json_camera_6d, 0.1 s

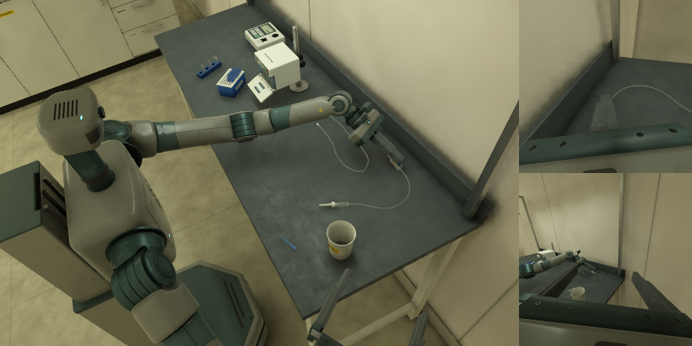R 212 217 636, 53 -61 59, 84 45 -29, 128. L 447 -48 1186, 74 68 3, -60 67 -44, 0. Base. Camera 994, -14 -63 -77
{"right": {"position": [0.212, 0.217, 0.636], "rotation": [0.090, -0.655, -0.751, 0.842, 0.452, -0.293], "gripper": 0.128}, "left": {"position": [0.447, -0.048, 1.186], "rotation": [0.317, -0.303, -0.899, -0.599, 0.671, -0.437], "gripper": 0.000}, "base": [0.000, 0.000, 0.000]}

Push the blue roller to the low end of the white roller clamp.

{"right": {"position": [0.212, 0.217, 0.636], "rotation": [0.089, -0.655, -0.750, 0.842, 0.451, -0.295], "gripper": 0.128}, "left": {"position": [0.450, -0.044, 1.190], "rotation": [0.318, -0.303, -0.898, -0.599, 0.671, -0.438], "gripper": 0.000}, "base": [0.000, 0.000, 0.000]}
